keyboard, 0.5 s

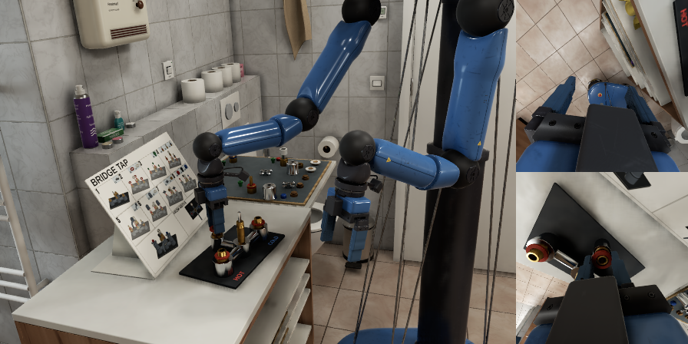R -152 582 1145, 0 100 0, -42 0 91, 35. L 147 537 924, -18 98 -9, -44 0 90, 94. Base. Camera 1564, -2 36 93, 100 7 0

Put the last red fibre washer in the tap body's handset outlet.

R> d1 f13 x5
